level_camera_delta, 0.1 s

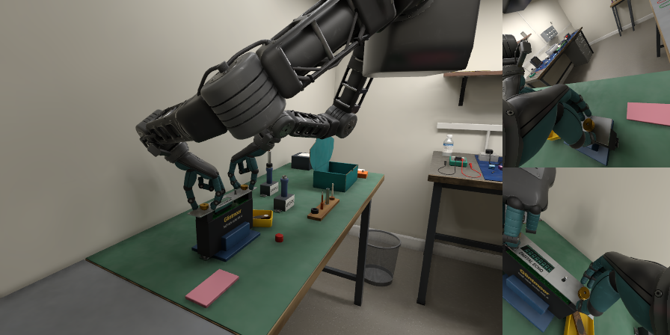R -26 279 890, 0 100 0, -91 0 41, 32, tips 14 23 125, 24 69 126, 7 70 125, -10 41 59. L -124 280 731, 0 100 0, -99 0 -16, 31, tips 14 -24 124, 24 -69 125, 6 -69 125, -10 -41 59. Base. Camera 432, 0 24 97, 100 1 0

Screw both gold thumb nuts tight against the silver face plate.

R501500499500448500502t500499500i500502500m500501500r500499506 L500500499500449500503t500502500i500498500m500498500r500501506
